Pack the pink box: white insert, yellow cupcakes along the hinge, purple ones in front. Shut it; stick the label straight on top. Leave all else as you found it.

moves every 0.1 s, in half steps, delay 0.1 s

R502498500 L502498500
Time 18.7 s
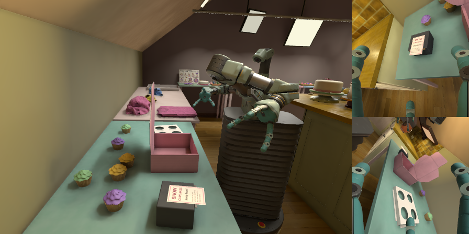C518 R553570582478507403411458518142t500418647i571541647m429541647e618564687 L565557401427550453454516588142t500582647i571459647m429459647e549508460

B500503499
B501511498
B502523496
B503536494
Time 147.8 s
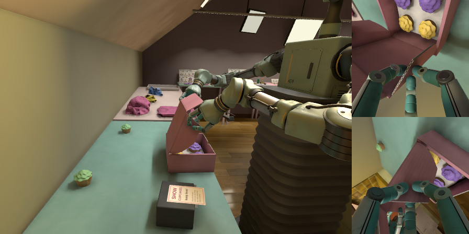C518 R516563490459567439590542486009t500489647i512505648m488507648e592534573 L522563428447567552541574446010t500511647i512493648m488494648e590531338

Rt500505500i492497498 Lt500495500m507503499
Rt500506500 Lt500495500m507502499
Rt500506497i489496494m510494495 Lt500497498i493503497m507502496
Rt500511492i482491487m518489489 Lt500491494i485508492m514506491
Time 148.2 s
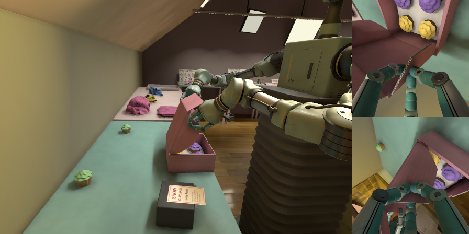C518 R515563490459567439590542486005t500493648i508503648m487509648e592534573 L521563428447567552541573446006t500507647i514493647m491497648e590531338

Rt500516488i476487481m524485483 Lt500486490i477512486m522510484
R503496495t500513492i479490486m520487487 L504496499502498500500t500487492i479511487m520509487
R505496493497504496500t500510494i483493489m517490490 L505496505506494497500t500490494i483510490m516507490
R506498489493512491500t500512493i481492487m519489488 L505498509511488492500i482510489m517507489
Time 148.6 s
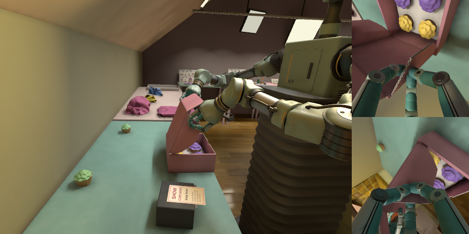C518 R515563490459567439590542485002t500493645i507501647m488507647e591534573 L521563428447567551541573446002t500506645i512493647m492498646e590531338

R508498483486520486500t500513492i479491485m521488486 L504498516517480489500t500488493i480511487m519508487
R507498481481526483500t500515491i477490483m523487484 L505500518522474485500t500486492i478512486m521509486
R507498479477528479500 L503500520526470484500t500485491i477513484m522509485
R507498479476530477500 L503500520530468482500
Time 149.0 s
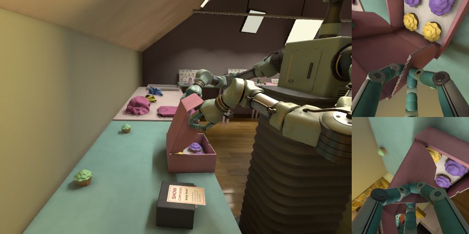C518 R516563488456566439590531468002t500494645i507501647m489508647e592537572 L522563430444566551554575462003t500506645i513493647m492499646e590535341

R505498479474530477500 L503500520530468482500
R505498479477530479500m522485484 L501498520530470483500
R503498481479524481500 L501498518526476486500
R504498483484518484500 L502498514521482489500m522508486
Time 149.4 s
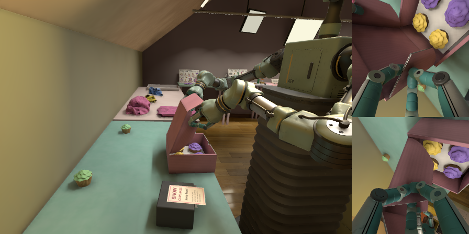C518 R516563485453564439585514449003t500494645i507500646m489509647e593541569 L521563433441563550567573486003t500505645i513492647m492500645e590540344

R504496487489510492500
L503498506508496497500
Ri476491484 Li478515484
R503498495 Lt500487492
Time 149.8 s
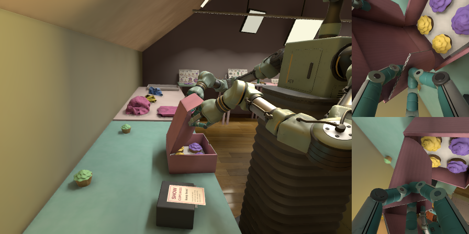C518 R516563484452563439582509444003t500494645i508500646m489509647e593542569 L521563434440563550570571493003t500505645i512492647m491501645e590541345

hold
hold
hold
hold
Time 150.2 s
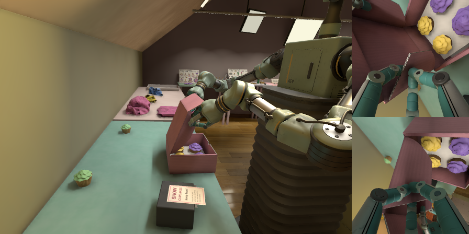C518 R516563484452563439582509444003t500494645i508500646m489509647e593543568 L521563434440563550570571493003t500505645i512492647m491501645e590541345

hold
hold
R514504496493500505500 L513504506505502507500
R526514496490500512500 L526514510506502515500
R544534500491498520500 L546532509503504524500
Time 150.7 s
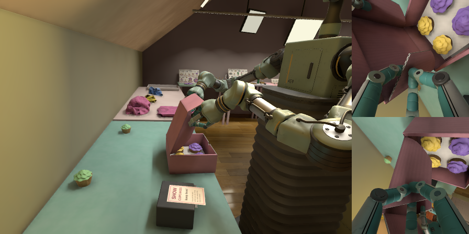C518 R517564484451561438582509444003t500494645i508499646m489509647e596544569 L522564434439561551568573494003t500505644i512491647m491501645e592544345

R557546504496494527500 L558546508500506526500
R559554505504486530500 L559554503490514528500
R552554509513480531500 L552554498484520527500
R540552510518476530500 L542554494477524526500
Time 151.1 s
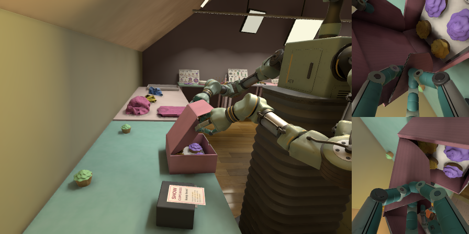C518 R525572485444552436582523447003t500494645i508499646m490510647e608549573 L530571435433553552556582489002t500504644i511492647m490502645e603553343

R532554511520476527500e527490520 L535554491475522526500
R530560512518478528500e527494516 L531560491475520526500
R530566510516482526500e528502510 L529564494479518523500
R527562508511488521500 L525560494485514518500
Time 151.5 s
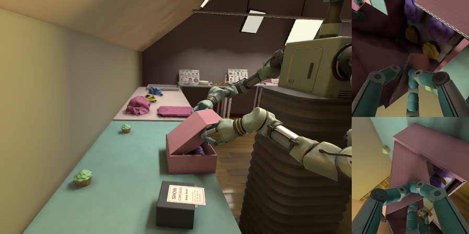C518 R530581487443550434582543462003t500494645i508500646m491510647e614549576 L536581434431550553540587469002t500504644i510492647m491501645e611557341

R521550507508492515500 L519548495490508514500
R513530504 L512530498
R508514501
R504502499500498500500
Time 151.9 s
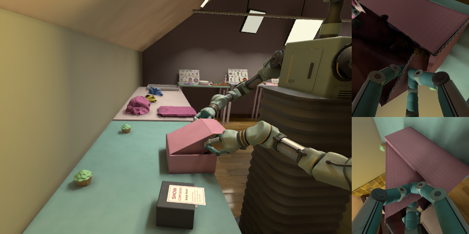C518 R533589488441548434579552467002t500494645i507501646m489509648e618551576 L539590433430548553531587462002t500504644i511492647m491500646e615560341

R504500497
hold
Rt500514492i477490484 Lt500491495i484511490m518506490
Rt500507495i485495490m515489489 Lt500497498i494504497m506502497
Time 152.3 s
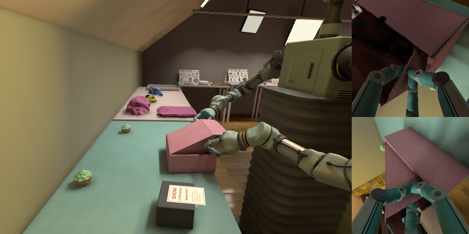C518 R533590488441547434578553467002t500494645i507501646m489509648e618551576 L539590433430548553531587462002t500504644i511492647m491500646e615560341

Rt500493499i501504497m502497495 Lt500501500i501500500m499500500
Rt500484501i512510500m492502498 Lt500502500i502499500m499499500
Rt500484502i513511501m491504499 Lt500504500i502499499m498499499
R502496500i512511503m491504501 Lt500504500i503498499m498498499
Rt500496501i506505501m496502501 Lt500514502i510495500m491492500
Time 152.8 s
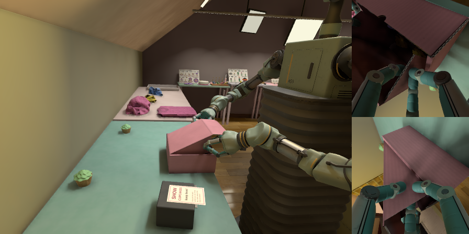C518 R534590488442548434579552468026t500478646i517509646m482511646e617551576 L539590433430548553531587462008t500507644i513491647m487499646e615560341

Lt500517502i508496500m492491501
Lt500512502i504499500m493492501
L502498500500500502500m498495501
R504496499i502502501 L504496499m499496500
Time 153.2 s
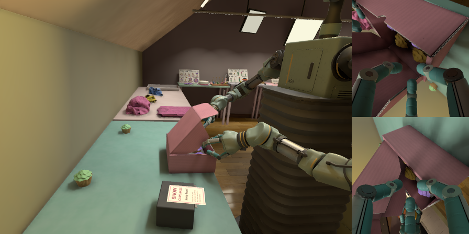C518 R534590488442548434579552468031t500476646i519511646m479512647e617550576 L539590433430548553531587462030t500523646i521488647m480491646e615560341

R519484503 L520484499
R538470509i503502502 L538470496
R555456518i501501501 L557458492
R561452529i500499500 L566454482
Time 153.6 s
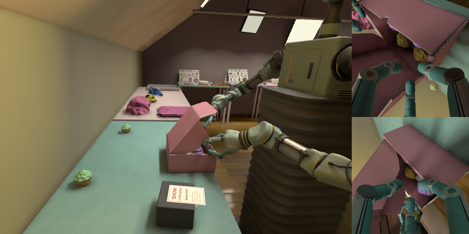C518 R536588489442548434579552468032t500476647i521513647m479512647e619549577 L542588433430547553531587462031t500524647i520488647m479488646e617560340

R546462552i499499499 L558462455m500501500
R523476573e514404555 L540476427
R503488590 L525488407
R495494590 L517494409
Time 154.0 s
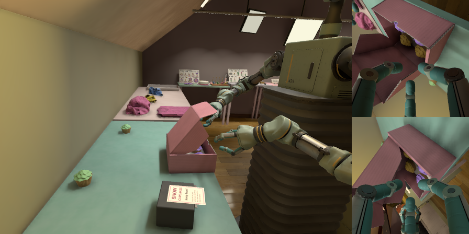C518 R544581499442548434579552468032t500476647i521512646m479512647e626533588 L552581425430547553531587462031t500524647i520488647m479488646e626553329

R495496565 L513496435
hold
R503496508
hold
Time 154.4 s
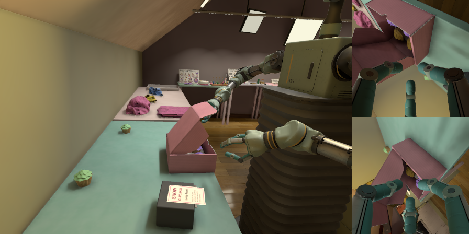C518 R543581510442548434579552468032t500476647i520512646m479512647e624522591 L554581414430547553531587463031t500524647i520488647m479488646e631547323

hold
hold
hold
R503496495
hold
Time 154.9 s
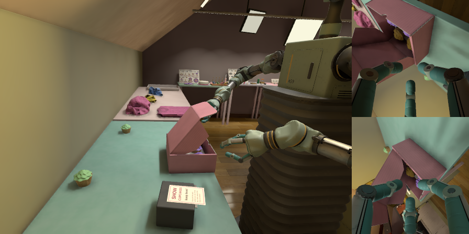C518 R543581510442548434579552468032t500476647i520512646m479512647e624522592 L554581414430547553531587462031t500524647i520488647m479488646e631547323

hold
hold
R487500492505504495500
R470504486511506490500
R443510484515510482500
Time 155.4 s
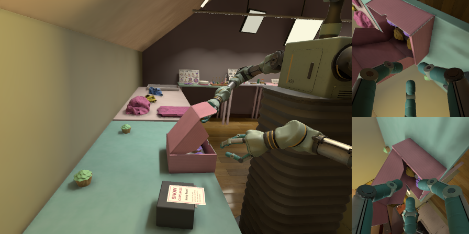C518 R542581509442550435580551468032t500476647i520512646m479512647e624526590 L554581414430547553531587462031t500524647i520488647m479488646e631547323

R426512493517510477500
R421510516511504478500
R432506544503496481500e451502485
R450500570494490487500e481500495
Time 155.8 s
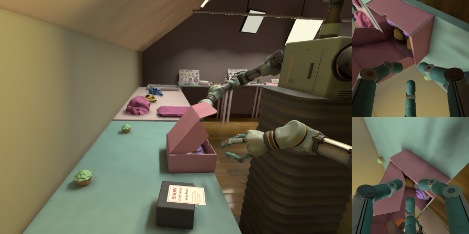C518 R531584508446561442584544468032t500476646i521512646m479512647e616532586 L554581414430547553531587462031t500524647i520488647m479488646e631547323

R467494582484486490500e499510496
R479486580481486493500e503514495
R484480567481486493500e495510493
R487476546485490494500
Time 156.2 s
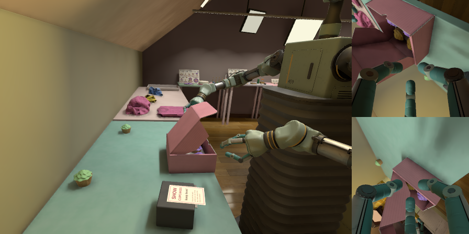C518 R523583523456560433589535472032t500476646i521512646m479512647e614532585 L554581414430547553531587462031t500524647i520488647m479488646e631547323

R491482524490494497500
hold
hold
hold
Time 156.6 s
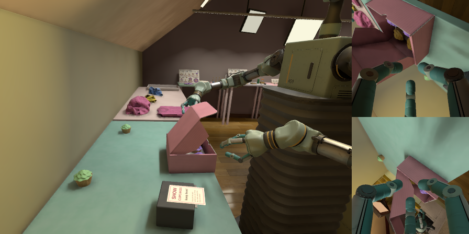C518 R521581528460556428591531473032t500476646i521512646m479512647e613533585 L554581414430547553531587462031t500524647i520488647m479488646e631547323

R504496499502500500500
B502497507
B506491521
B512484539
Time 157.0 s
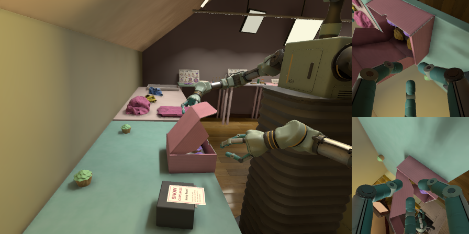C518 R521581526460557428591531474032t500476646i521512646m479512647e609532585 L554581414429547552531588463031t500524647i520488647m479488646e633547324

B517478554
B521474565
B523471571
B523471571
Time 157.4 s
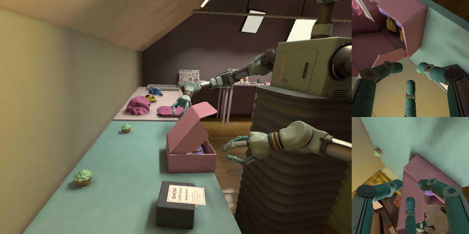C518 R505581515470557423594531487032t500476646i521512646m479512647e587533584 L553581407423547542536588467031t500524647i520488647m479488646e642547328

B522473567
B519478557
B514483544
B508490527
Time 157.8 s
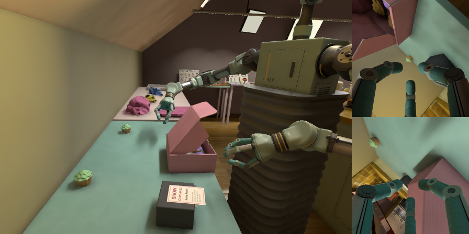C518 R483581493487557419595531506032t500476646i521512646m479512647e548532577 L553581398416548526542587475031t500524647i520488647m479488646e658547339

hold
hold
hold
hold
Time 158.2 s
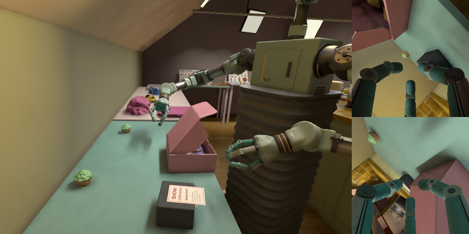C518 R482581489489557419595531509032t500476646i521512646m479512647e545532576 L554581396415547523542588477031t500524647i520488647m479488646e660547340

hold
hold
hold
hold
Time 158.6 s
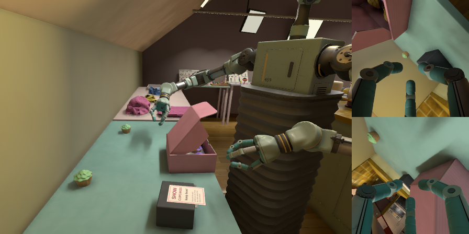C518 R481581489489557419595531509032t500476646i521512646m479512647e545533576 L553581396415548523543587477031t500524647i520488647m479488646e659547340

hold
hold
hold
hold
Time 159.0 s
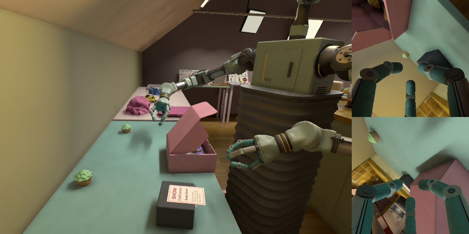C518 R481581489489557419595531509032t500476646i521512646m479512647e545532576 L554581396415547523542587477031t500524647i520488647m479488646e659547340

R502500473501498494500t500496500i504502500m497502500 L486476512497504494500t500507500i506497500m494496500
R502504443504494485500 L469450525494510489500t500515500i513492500m487492500
R501510409506490475500m497502500 L450420542489518483500t500518500i516491500m484490500
R496514391509488466500 L441406551487522480500i512493500m488493500
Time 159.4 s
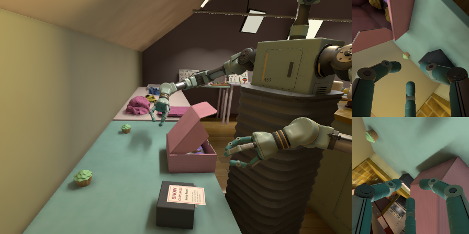C518 R482581485492558419596528511037t500473647i523513646m477513647e543534573 L551577398417550524544586475044t500531647i526485647m474485647e654546339

R497514383509486462500 L438396562482526476500
R499514383510486460500 L443392569480528475500
R503518384509486464500 L455392577476530477500
R509524385510488468500 L466396588474530477500
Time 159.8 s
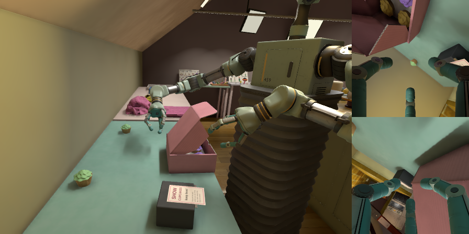C518 R481585463515562423598502520040t500472647i524514646m476514647e527539548 L539559410430565531551575457070t500543647i537479647m463478646e618529337

R517534407505492479500 L476408599474530477500
R523542436504496487500 L482418612474528475500
R520532469 L483434622478524473500
R512516488 L483442630482520470500
